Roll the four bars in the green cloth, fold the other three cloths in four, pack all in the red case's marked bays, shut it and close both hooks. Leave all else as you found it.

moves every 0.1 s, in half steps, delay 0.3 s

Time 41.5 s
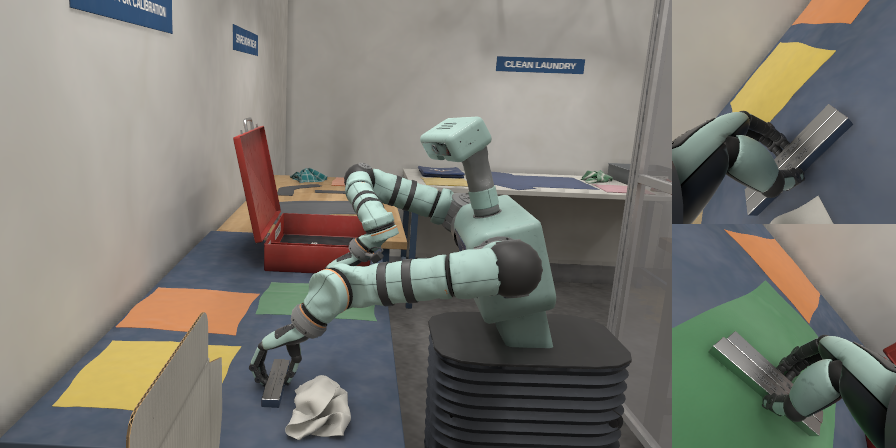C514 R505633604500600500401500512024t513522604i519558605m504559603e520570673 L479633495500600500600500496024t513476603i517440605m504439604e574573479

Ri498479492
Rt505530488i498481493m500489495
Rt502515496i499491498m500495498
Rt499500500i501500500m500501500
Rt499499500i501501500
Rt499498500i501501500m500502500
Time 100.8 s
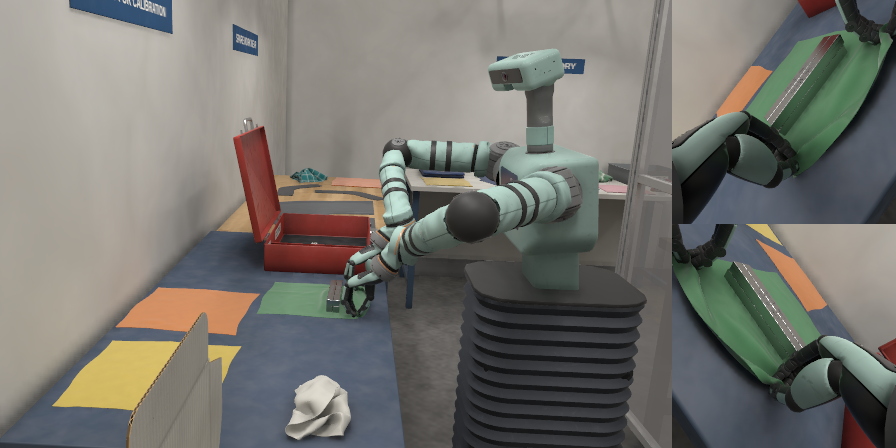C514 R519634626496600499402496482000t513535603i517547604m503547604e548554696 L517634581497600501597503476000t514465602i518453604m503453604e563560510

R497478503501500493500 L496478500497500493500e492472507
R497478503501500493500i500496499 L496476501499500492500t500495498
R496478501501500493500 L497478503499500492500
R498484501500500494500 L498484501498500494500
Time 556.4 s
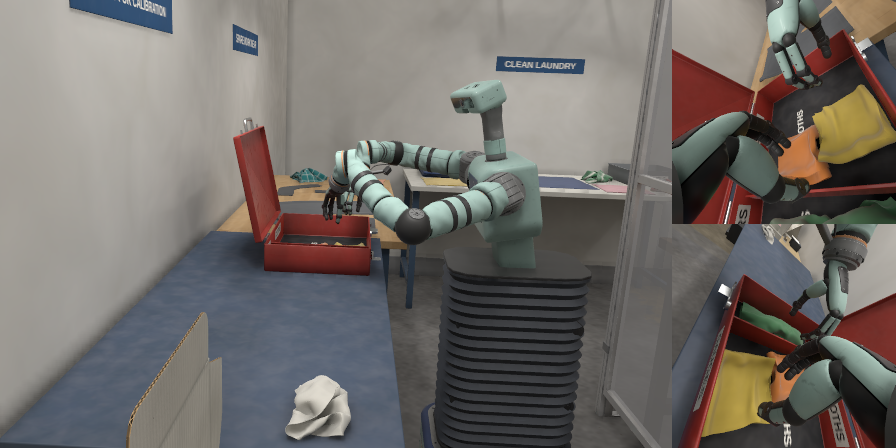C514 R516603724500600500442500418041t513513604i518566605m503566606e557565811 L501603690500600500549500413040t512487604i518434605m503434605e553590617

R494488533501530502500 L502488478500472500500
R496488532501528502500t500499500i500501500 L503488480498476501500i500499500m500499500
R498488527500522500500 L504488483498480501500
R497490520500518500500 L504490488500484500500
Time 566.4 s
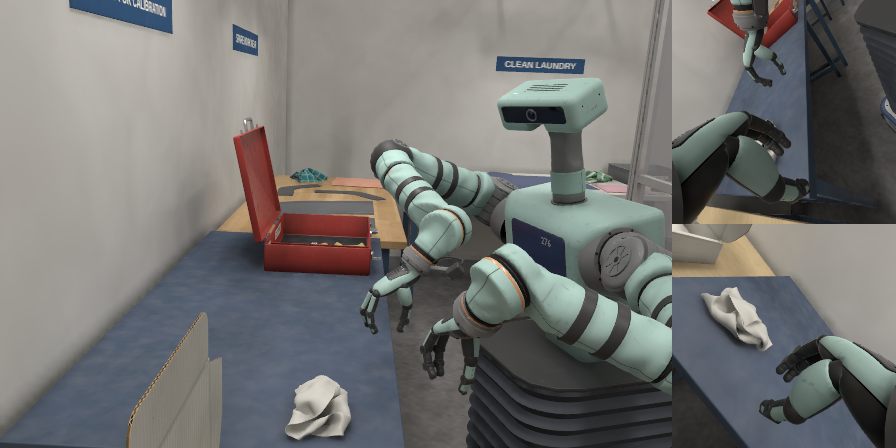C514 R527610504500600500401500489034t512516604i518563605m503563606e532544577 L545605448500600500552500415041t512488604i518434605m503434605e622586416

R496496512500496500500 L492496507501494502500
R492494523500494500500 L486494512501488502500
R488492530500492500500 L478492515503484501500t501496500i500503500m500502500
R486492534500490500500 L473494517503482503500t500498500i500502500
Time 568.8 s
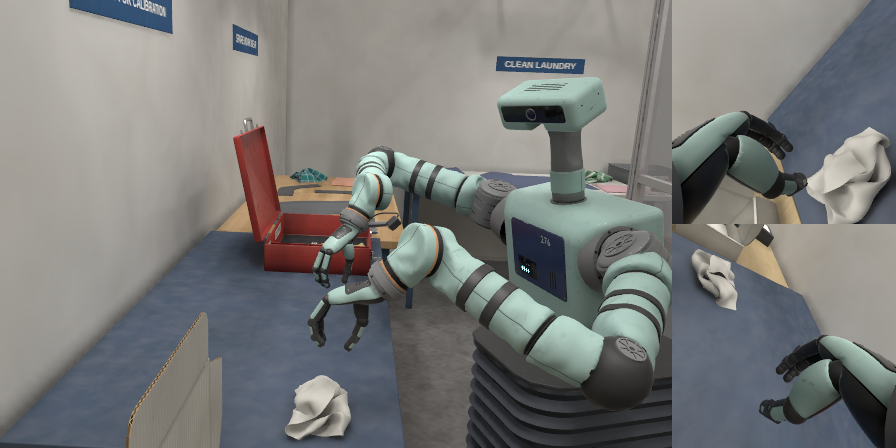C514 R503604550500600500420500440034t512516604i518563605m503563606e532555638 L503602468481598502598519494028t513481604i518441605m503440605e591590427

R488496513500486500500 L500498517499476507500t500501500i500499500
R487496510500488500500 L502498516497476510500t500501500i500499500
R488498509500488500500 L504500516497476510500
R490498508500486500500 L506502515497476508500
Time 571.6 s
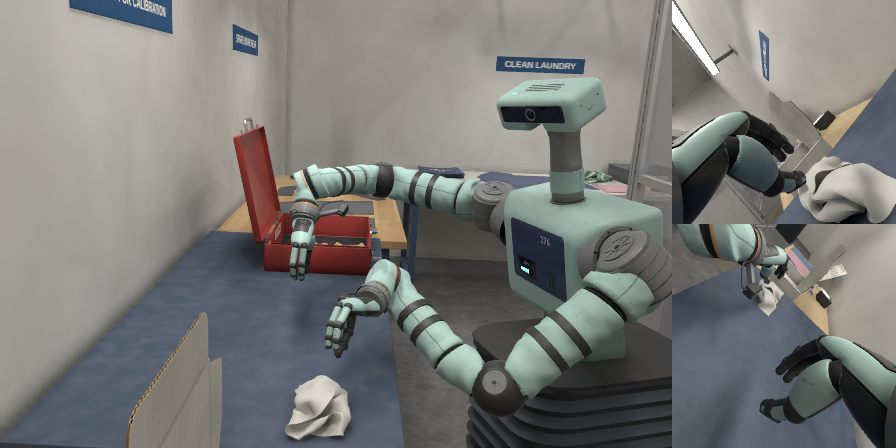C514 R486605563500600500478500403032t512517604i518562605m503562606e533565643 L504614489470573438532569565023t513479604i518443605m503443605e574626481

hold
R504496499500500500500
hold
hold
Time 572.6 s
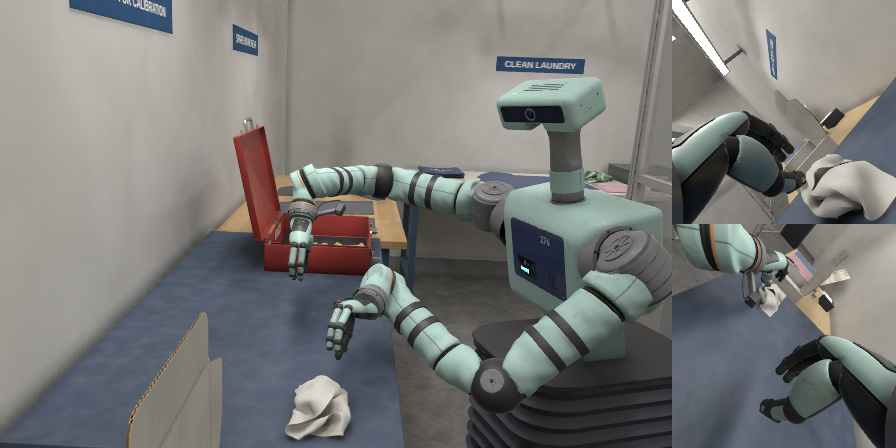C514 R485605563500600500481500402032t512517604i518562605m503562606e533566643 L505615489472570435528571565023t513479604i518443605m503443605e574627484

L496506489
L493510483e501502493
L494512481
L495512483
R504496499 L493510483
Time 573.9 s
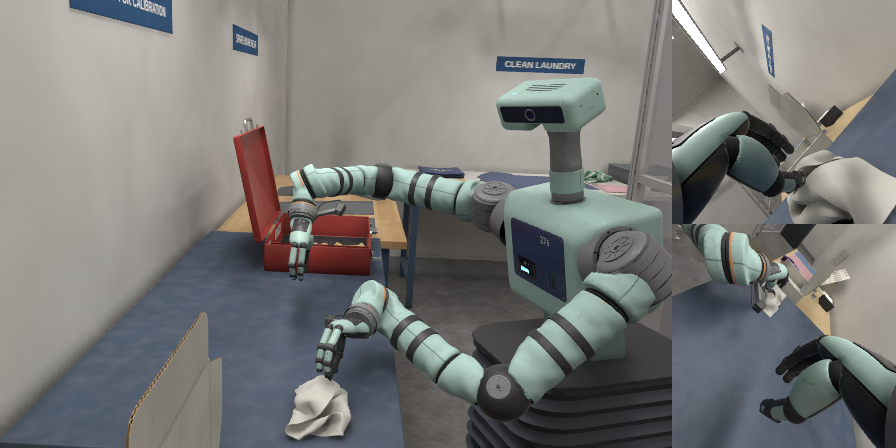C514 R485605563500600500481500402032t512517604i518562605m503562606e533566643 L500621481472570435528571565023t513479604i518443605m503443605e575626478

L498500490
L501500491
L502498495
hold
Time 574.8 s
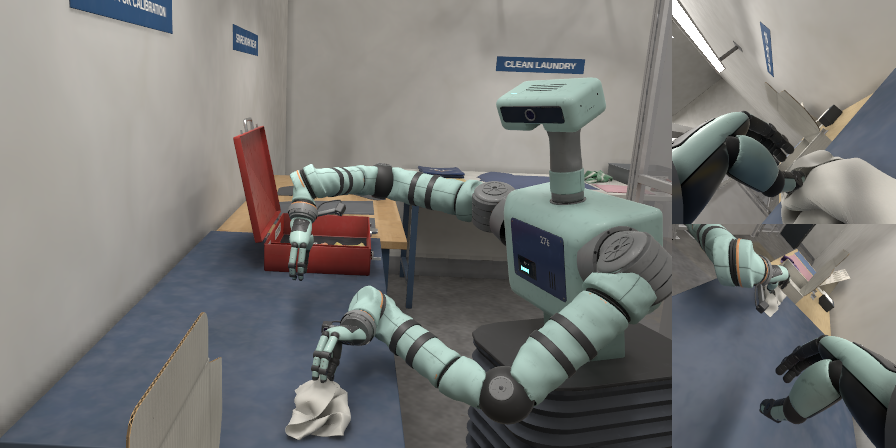C514 R485605563500600500481500402032t512517604i518562605m503562606e533566643 L499623478472570435528571565022t513479604i518443605m503443605e575626475

Lt500496500i500505500m500505500
Lt500496500i500506500m500505500
Lt500496500i500506500m500505500
Lt500496500i500506500m500505500
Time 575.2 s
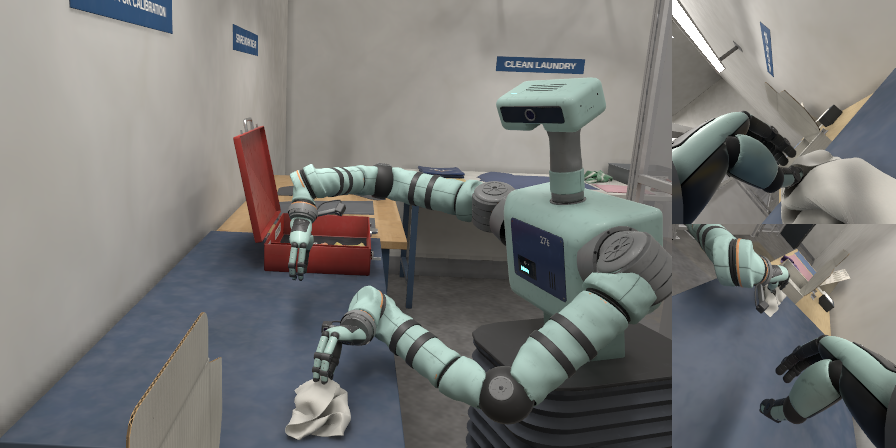C514 R485605563500600500481500402032t512517604i518562605m503562606e533566643 L499623478472570435528571565010t513473604i518450606m503450605e575626475

Lt500496500i500506499m500505500
Lt500495500i500506498m500505500
Lt500495500m500505500
Lt500493500m500504500
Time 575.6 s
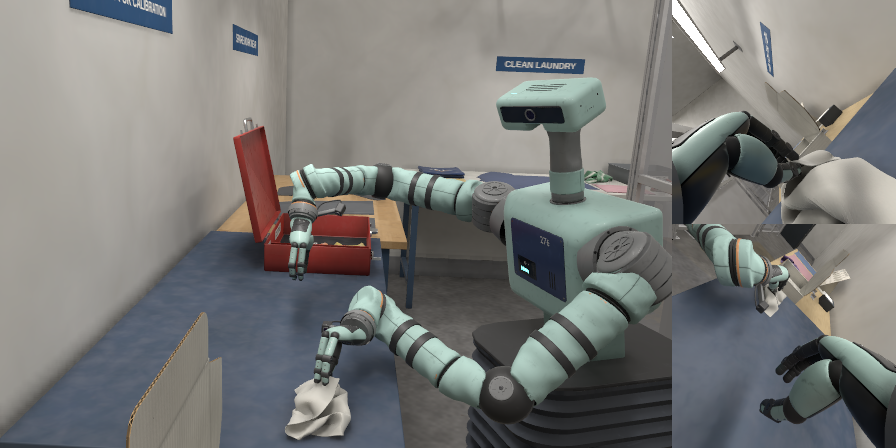C514 R485605563500600500481500402032t512517604i518562605m503562606e533566643 L499623478472570435528571565001t513469604i518456606m503455605e575626475

Lt500494498m500502499
Lt501486495i498508497m500505497
Lt502480492i498513495m501507496
Lt502479491i498513494m501508496
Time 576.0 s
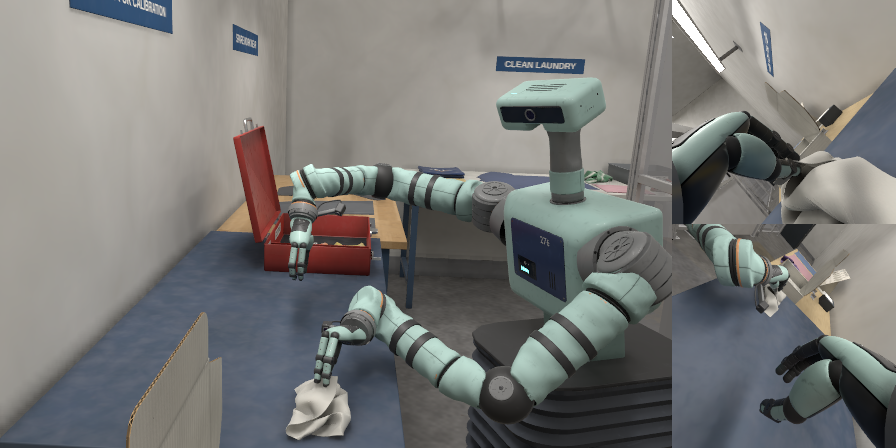C514 R485605563500600500481500402032t512517604i518562605m503562606e533566643 L499623478472570435528571565000t512468606i519458605m503459607e575626475

Lt503480492
Lm501507496
hold
hold
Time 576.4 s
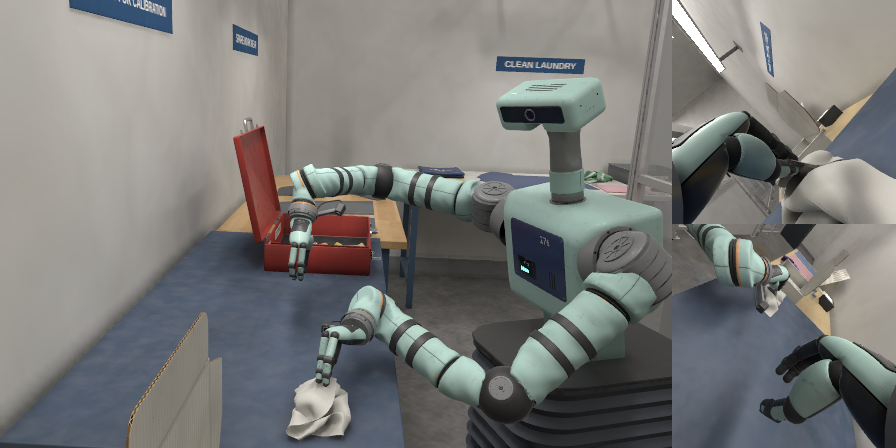C514 R485605563500600500481500402032t512517604i518562605m503562606e533566643 L499623478472570435528571565000t512467605i517458605m503461606e575626475

hold
Li498511495
hold
hold
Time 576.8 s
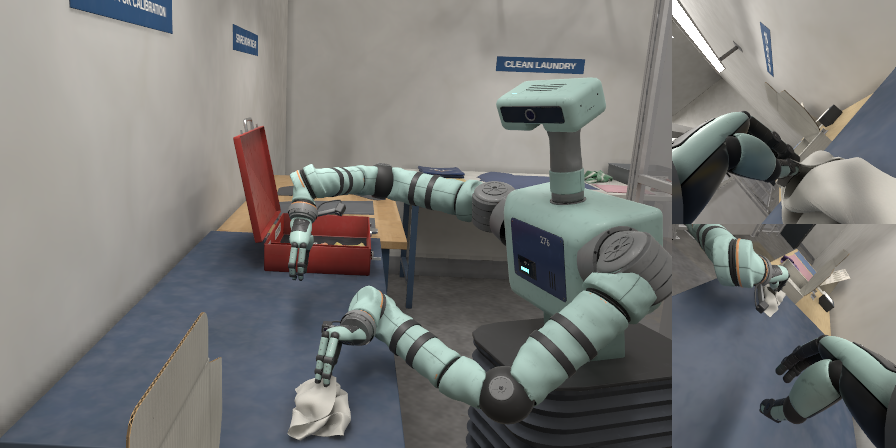C514 R485605563500600500481500402032t512517604i518562605m503562606e533566643 L499623478472570435528571565000t511467605i518460605m503461606e575626475

hold
L502496499502500499500
L499490496504502499500
R503496497 L496484495504506500500
L495480493506508500500
R502498495 L494476491507508497500
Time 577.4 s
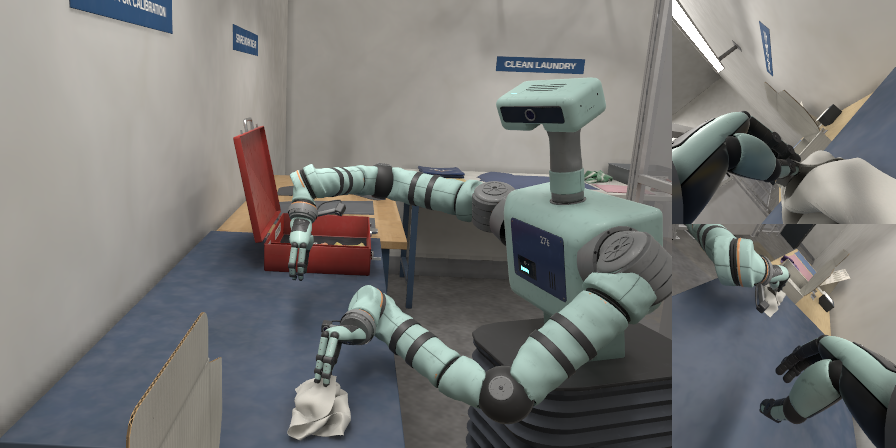C514 R485605563500600500481500402032t512517604i518562605m503562606e533566643 L499623478473571435528570565000t511467605i519460605m503461606e575626475

L492474490507508497500m501507496
R503496497 L491476493507510497500
R504496494 L492480490509510494500
R504496494 L492482490509512494500
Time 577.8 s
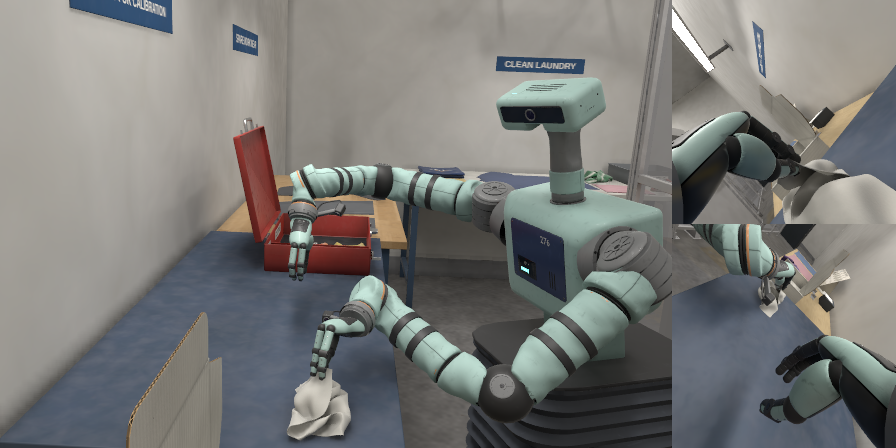C514 R485605562500600500481500402032t512517604i518562605m503562606e533566642 L497619477470575440533567567000t511467605i519460605m503460606e574624473

R503496492 L492486490507514497500
R503496490 L492490490509516496500
R503498486500498500500 L494492490509518494500
R503500481500496500500 L493492488509520494500
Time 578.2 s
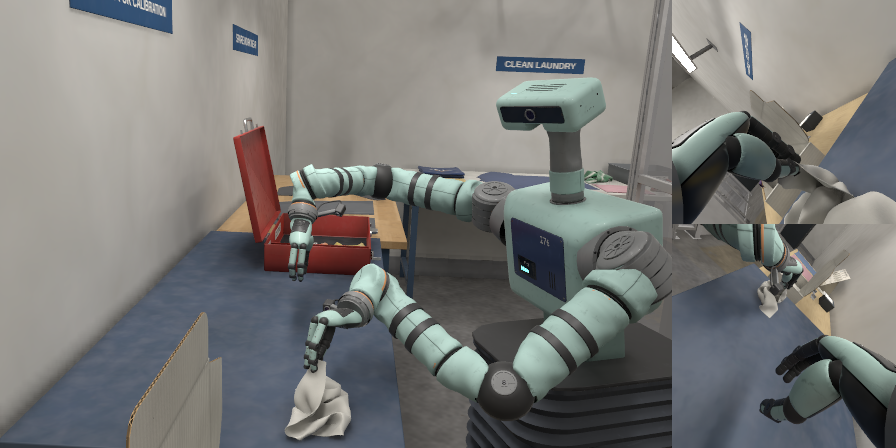C514 R485605561500600500481500402032t512517604i518562605m503562606e532566642 L494615475468579448541561567000t512466605i519461605m505460606e572621469

R504500477500496500500 L493492488508522493500
R505500474500496500500 L492492486510524492500e506470455
R505500470501494502500 L492492486510524492500e509468451
R504502468501494502500 L492492486510526492500
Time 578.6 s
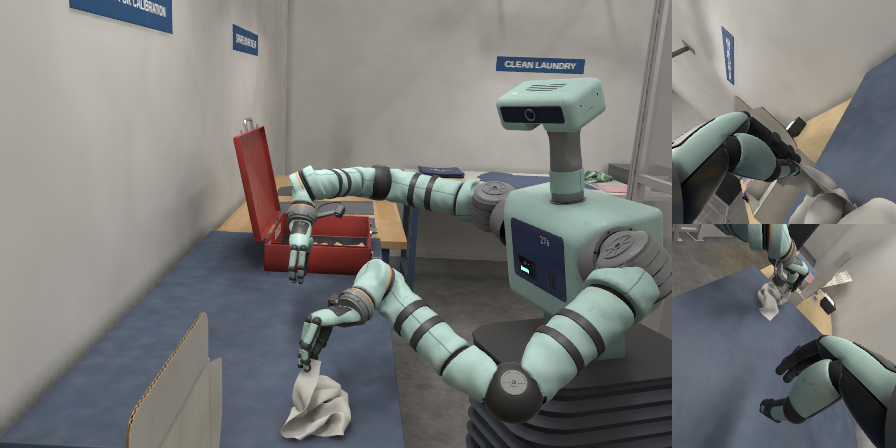C514 R485605558500600500483500402032t512517604i518562605m503562606e531566640 L492614473465583457553555564000t511466605i519461605m505460606e573617462

R504502466500494500500 L492494486509528490500
R505502464500494500500 L492492486507528491500
R506502461500492500500 L492492486507528491500
R506502461500492500500 L493494488507526491500
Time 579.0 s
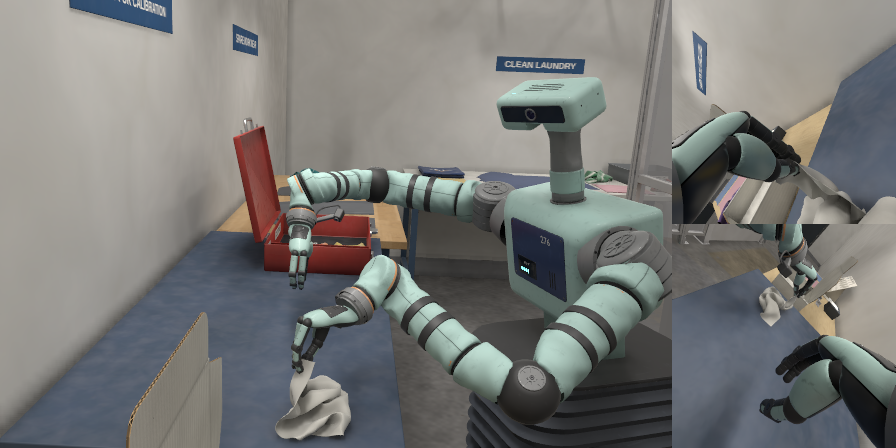C514 R485606552500600500487500401032t512517604i518562605m503562606e529567635 L489614471464588470568547556000t511466605i519461605m505460606e575611452

R506504461499492503500 L493492488506526493500
R506504461499492503500 L493492488506526493500
R504504462500492500500 L494494490505524491500
R505504459500492500500 L494494490503522492500e505476481
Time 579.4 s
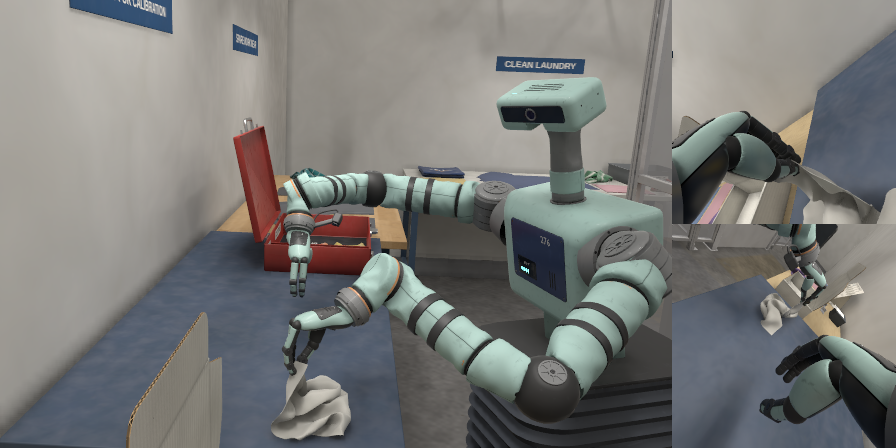C514 R486608543501600500493500400032t512517604i518562605m503562606e526569628 L487613468466592481582539543000t511466605i519461604m505459606e578606444

R505504459498492501500e492502458 L494496491501520493500e504478483
R506504461498492501500e493502460 L495496493502518495500
R506506461500492500500 L498496494502516495500
R506508457500492500500 L498496494502514495500
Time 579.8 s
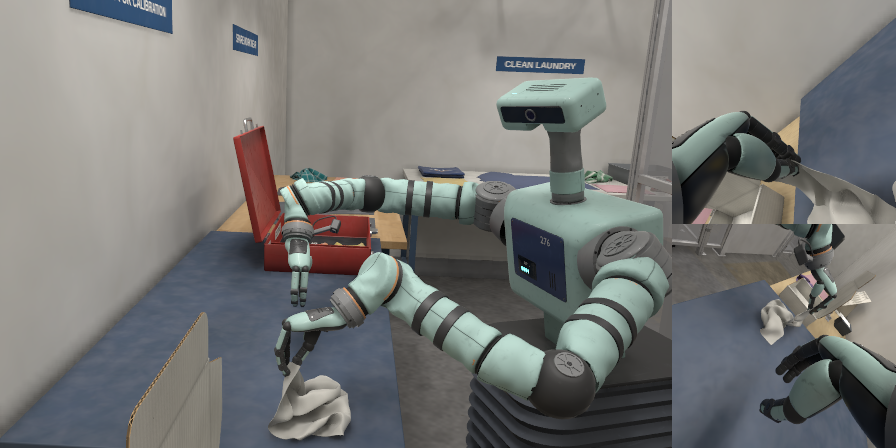C514 R487609534500600500499500400032t512517604i518562605m503562606e524570620 L485613466469594490590533528000t511466605i519461604m505459606e581601438

R509510451501490502500 L496496495501514497500
R510512449499490503500 L497496497501514497500
R508514449498490501500 L499496496501512497500
R507514454500490500500 L499496496501510497500
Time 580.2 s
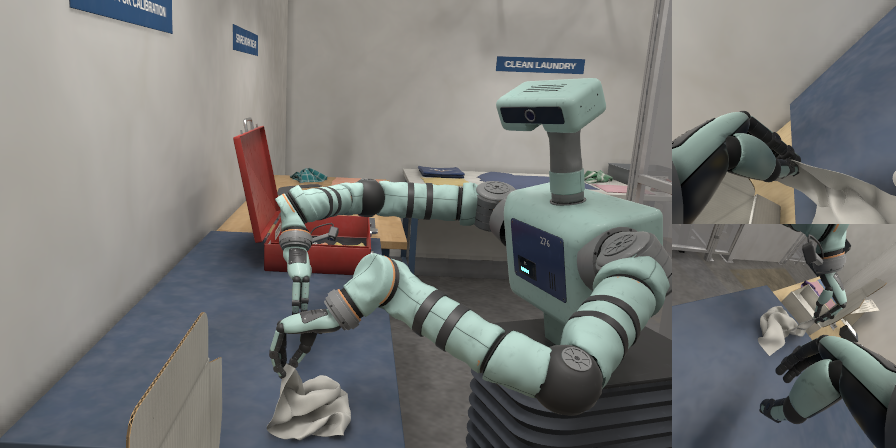C514 R487611524501600500506500400032t512517604i518562605m503562606e522571610 L484613465471596495594529518000t511466605i519461604m505459606e581598436

R508510460501492502500 L499496496501510497500
R507508469499494503500 L499496498499508498500
R504502483
R503498497
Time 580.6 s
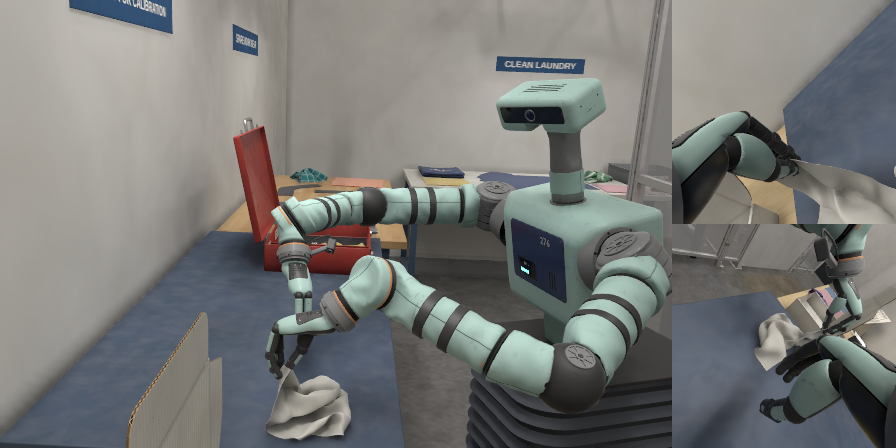C514 R489615513501600501514500401032t512517604i518562605m503562606e522574598 L483613464473596498596527509000t510466605i519461604m505459606e582597435

hold
hold
hold
hold
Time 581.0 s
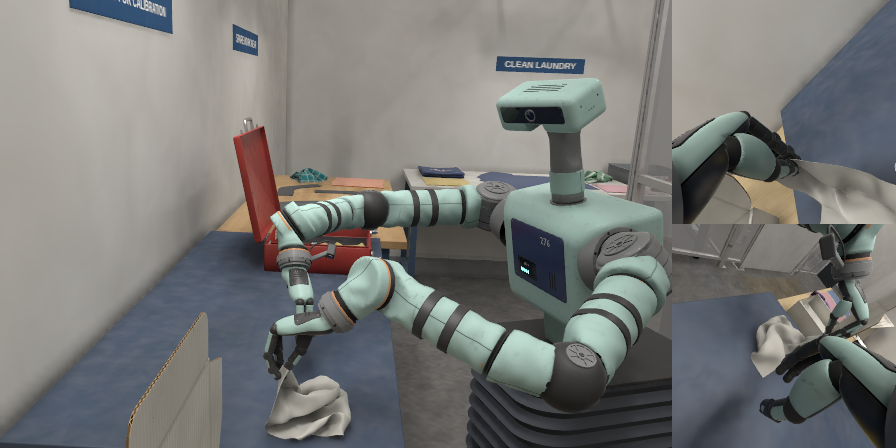C514 R489616510500600500515500401032t512517604i518562605m503562606e523575593 L483613463474596498596526507000t510466605i519462604m505459606e582596435

R501496504 L501496504
R502496506 L502496506
hold
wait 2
R504502494
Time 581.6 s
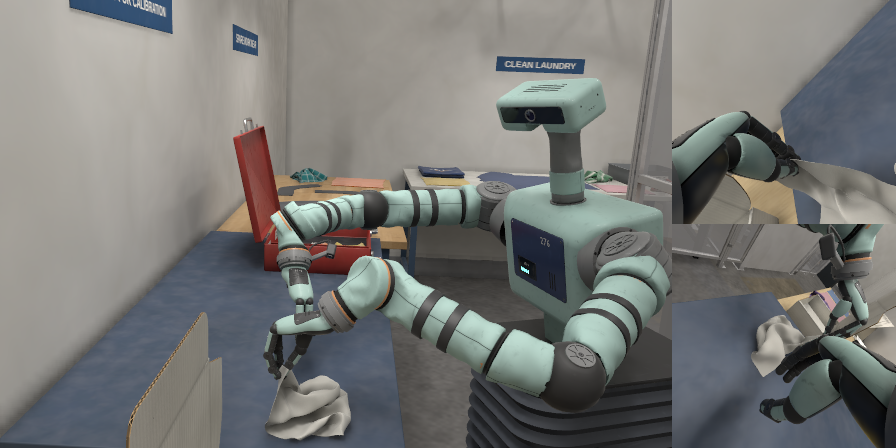C514 R489616510500600500515500401032t512517604i518562605m503562606e523575594 L483613464474596498596526507000t510466605i519462604m505459606e582596435

R505506485500502500500i500499500m500499500
R506508476t500501500
R506510472500502500500t501500500
R507510469498504501500t500501500
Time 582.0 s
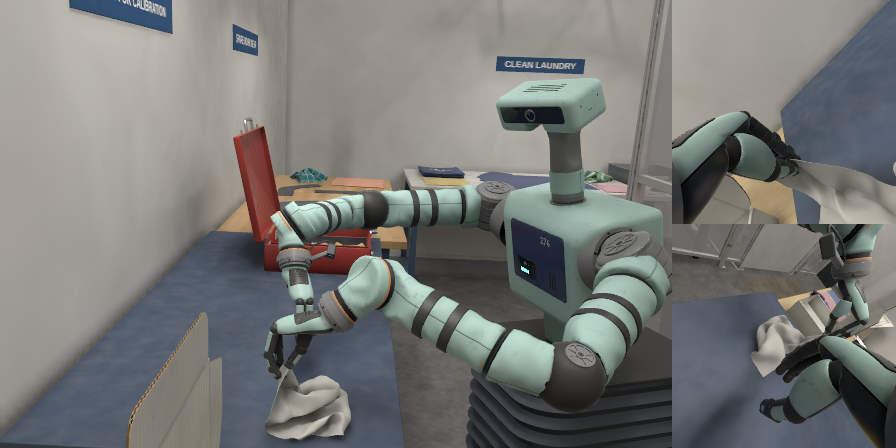C514 R489617509500600500515500401032t512517604i518562605m503562606e523575593 L483613464474596498596526507000t510466605i519462604m505459606e582596435

R508512467498504501500m500499500
R508514467500504500500t500505499i500497499m500498499
R507514469500504500500t500502500i500499500m500499500
R506514472498504501500
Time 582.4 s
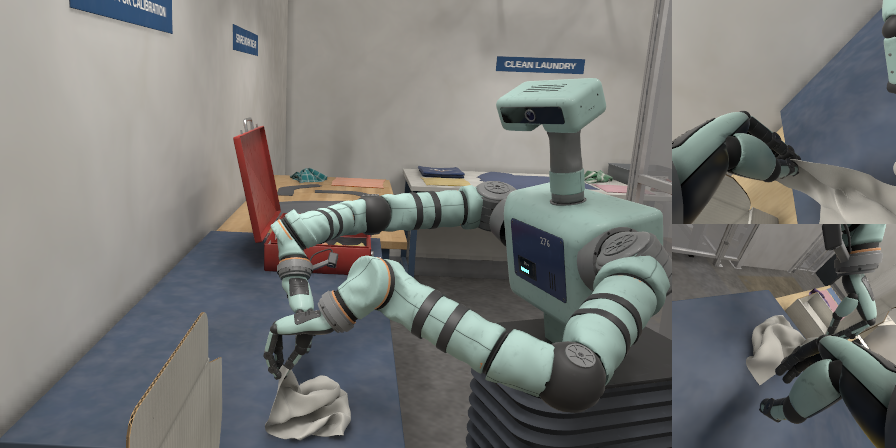C514 R490619503500600500513500401031t513517604i518561605m503561605e524577587 L483613464474596498596526507000t510466605i519462604m505459606e582596435

R507514475498504501500
R506514483
R504512488499502503500
R504512494499502503500
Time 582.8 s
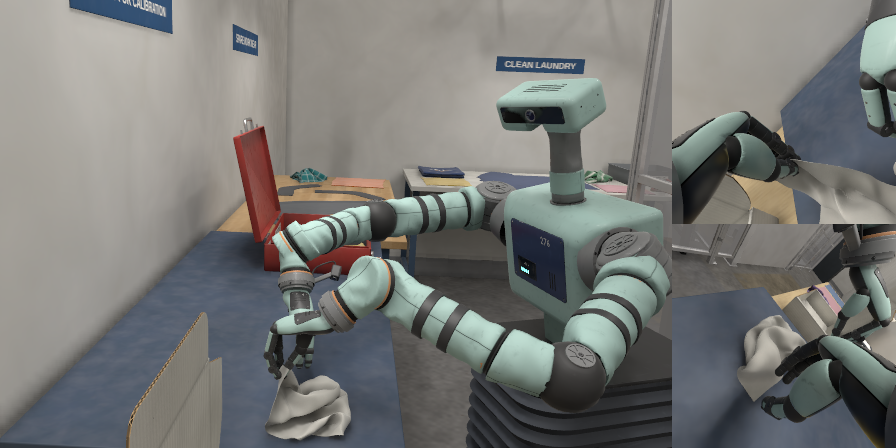C514 R491623495501600500510499401027t513520604i518560605m503560605e526579579 L483613464474596498596526507000t510466605i519462604m505459606e582596435

R502512499500502500500
R503514501500502500500
R504514500
R503512501
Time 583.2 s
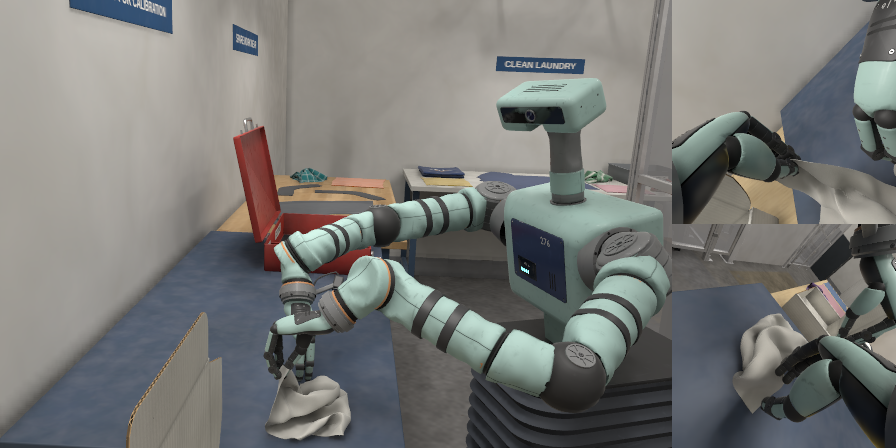C514 R491627492500600499509499400028t513519604i518560605m503560605e528580576 L483613464474596498596526507000t510466605i519462604m505459606e582596435

R503512501
R503512501500502500500
R503510501
R503508503
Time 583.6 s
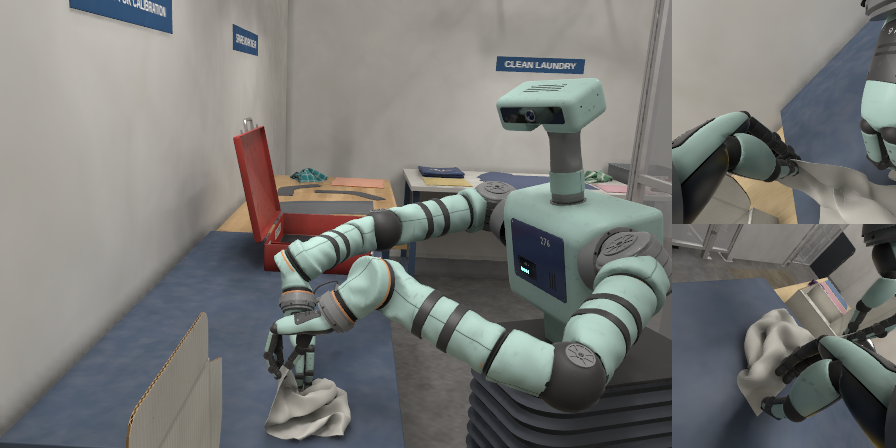C514 R491631491500600499508499400028t513519604i518560605m503560605e529582574 L483613464474596498596526507000t510466605i519462604m505459606e582596435

R503506503
R503506503
hold
hold
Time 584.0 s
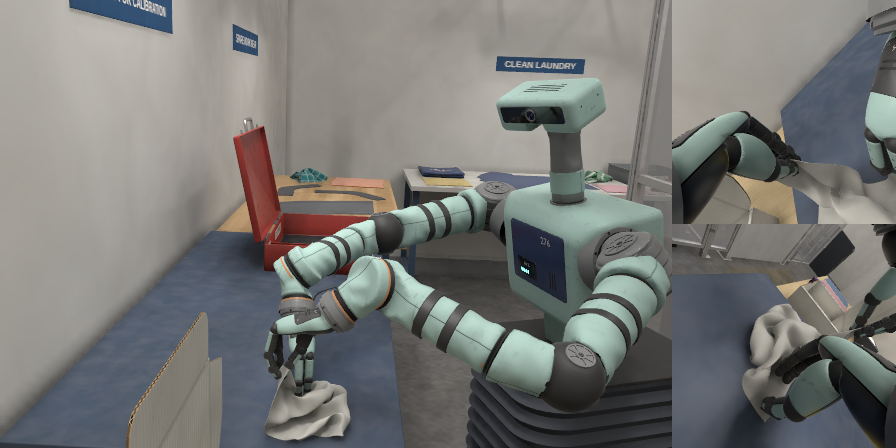C514 R491633491500600499507499400028t513519604i518559605m503560605e530584573 L483613464474596498596526507000t510466605i519462604m505459606e582596435

Rt500505500i500497501m500495500
hold
Ri500496500m500495500
Rt500504500i501494500m500495500
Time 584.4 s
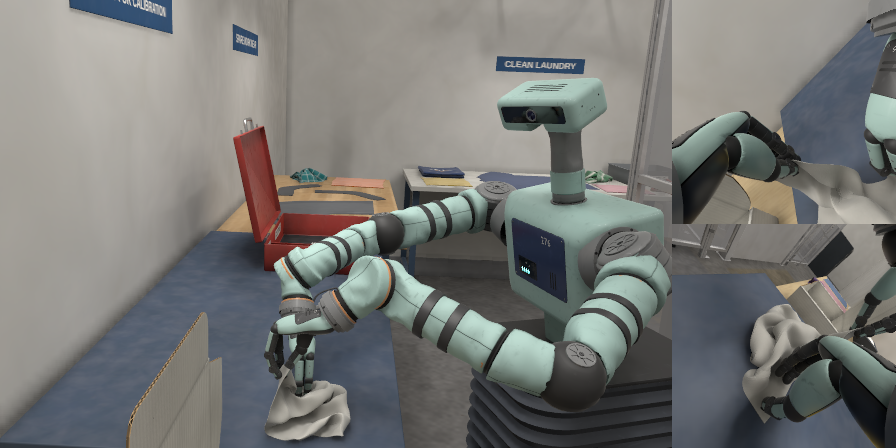C514 R491633491501600499507499400027t513519604i517558605m503559605e530584573 L483613464474596498596526507000t510466605i519462604m505459606e582596435

Rt500504500m500495500
Rt500504500i500495500m500495500
Rt500504500i500502500m500494500
Rt500504500m500494500
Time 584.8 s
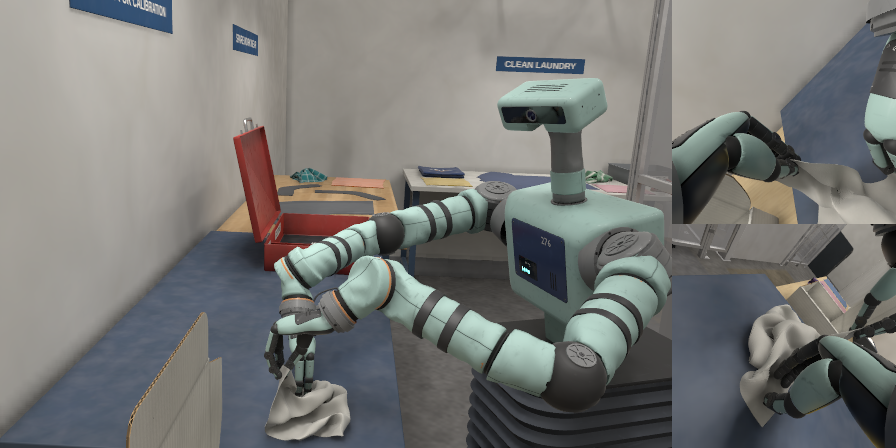C514 R491633490501600498507498400016t513525604i518554605m503552605e530584573 L483613464474596498596526507000t510466605i519462604m505459606e582596435

Rt500504500m500494500
Rt500505500m500494500
Rt500505500m500494500
Rt500505500m500494500
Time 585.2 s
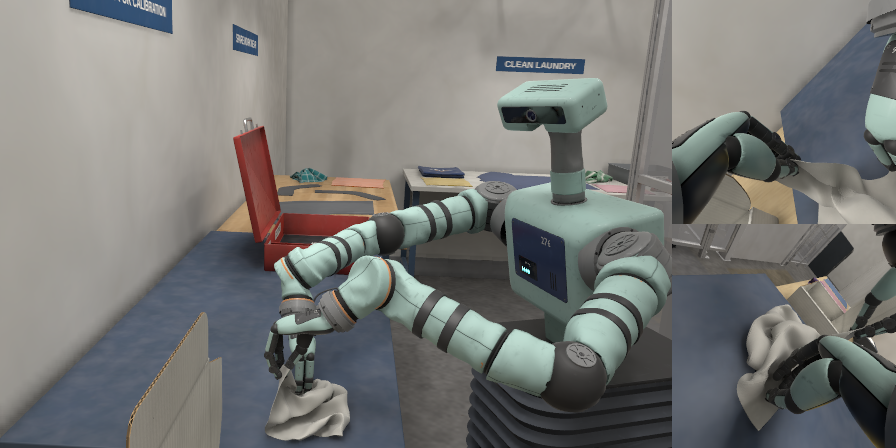C514 R491633490501600499507499400007t513530605i518552605m503546606e530584573 L483613464474596498596526507000t510466605i519462604m505459606e582596435

Rt500505500m500499499
Rt500505500
Rt500506499
Rt500505498i500500501m501496499
